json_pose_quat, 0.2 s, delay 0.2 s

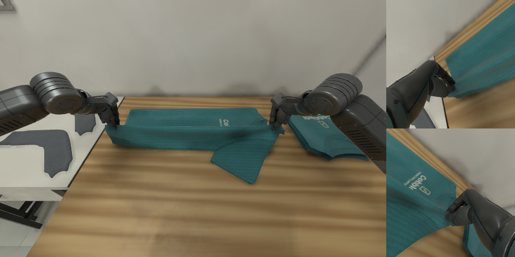R 549 -294 104, 2 0 -100, 100 -1 2, 0, tips 14 36 125, 17 51 126, 4 51 126, -12 48 122, -28 49 109. L 555 285 105, 2 0 -100, -100 1 -2, 0, tips 12 -37 125, 18 -51 126, 5 -51 126, -12 -47 122, -28 -49 109. Base. Head 0 35. Camera 163 0 467, 71 0 -70, 0 -100 0
{"right": {"position": [0.549, -0.294, 0.104], "rotation": [0.005, 0.711, 0.703, 0.006], "gripper": 0.000, "thumb": [0.014, 0.036, 0.125], "index": [0.017, 0.051, 0.126], "middle": [0.004, 0.051, 0.126], "ring": [-0.012, 0.048, 0.122], "little": [-0.028, 0.049, 0.109]}, "left": {"position": [0.555, 0.285, 0.105], "rotation": [0.007, -0.704, 0.711, -0.007], "gripper": 0.000, "thumb": [0.012, -0.037, 0.125], "index": [0.018, -0.051, 0.126], "middle": [0.005, -0.051, 0.126], "ring": [-0.012, -0.047, 0.122], "little": [-0.028, -0.049, 0.109]}, "base": [0.000, 0.000, 0.000], "head": [-0.001, 0.611]}

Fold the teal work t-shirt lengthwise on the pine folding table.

{"right": {"position": [0.585, -0.295, 0.141], "rotation": [0.020, 0.711, 0.703, 0.016], "thumb": [0.017, 0.063, 0.115], "index": [0.019, 0.036, 0.119], "middle": [0.005, 0.043, 0.122], "little": [-0.028, 0.050, 0.109]}, "left": {"position": [0.590, 0.285, 0.142], "rotation": [0.018, -0.705, 0.708, -0.018], "thumb": [0.017, -0.062, 0.115], "index": [0.020, -0.036, 0.119], "middle": [0.005, -0.044, 0.122]}, "head": [-0.003, 0.612]}
